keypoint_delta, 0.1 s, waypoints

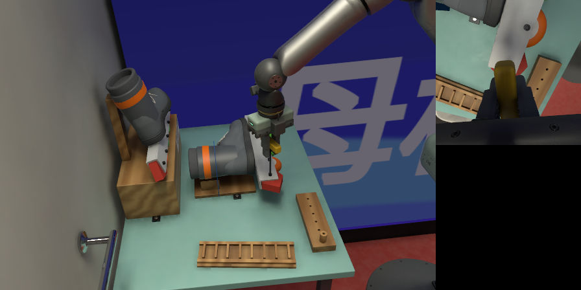R 95 634 838, 0 100 0, 89 0 45, 17. Base. Camera 833, -4 58 81, 100 7 0

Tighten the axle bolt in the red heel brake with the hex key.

R500501499514500508484500493 B500500500
